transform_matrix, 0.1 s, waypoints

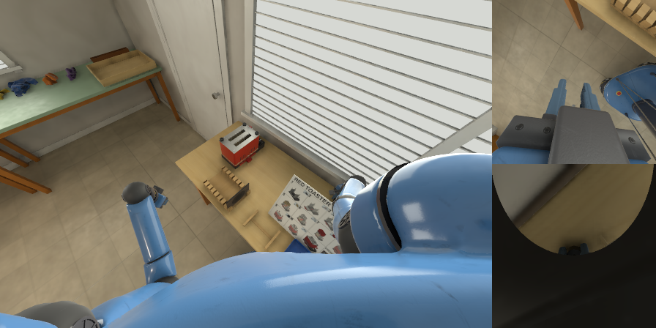R 311 -643 16, 0 0 -100, -100 -5 0, 23. L 479 274 239, 29 4 -95, -60 -77 -22, 28. Base. Camera 99 -20 952, 54 -15 -83, -27 -96 0
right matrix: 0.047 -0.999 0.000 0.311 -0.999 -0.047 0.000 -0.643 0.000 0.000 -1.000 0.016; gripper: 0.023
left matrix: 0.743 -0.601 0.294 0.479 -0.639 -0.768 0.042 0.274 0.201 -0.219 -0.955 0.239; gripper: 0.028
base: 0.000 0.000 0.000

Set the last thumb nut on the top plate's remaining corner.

right matrix: 0.047 -0.999 0.001 0.311 -0.999 -0.047 -0.001 -0.642 0.001 -0.001 -1.000 0.038; gripper: 0.000
left matrix: 0.742 -0.603 0.291 0.479 -0.639 -0.768 0.038 0.274 0.201 -0.214 -0.956 0.239
